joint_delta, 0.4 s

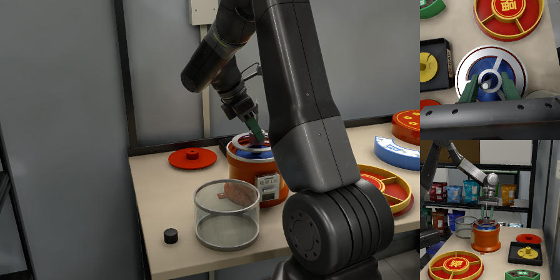R joints 42 35 92 -30 64 -60, 297 -425 970, -39 -26 -88, -56 83 0, 39. Torso joints 437. Camera 35 536 1364, 35 -86 -38, -93 -37 -3

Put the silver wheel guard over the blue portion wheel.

R500508505496489507490
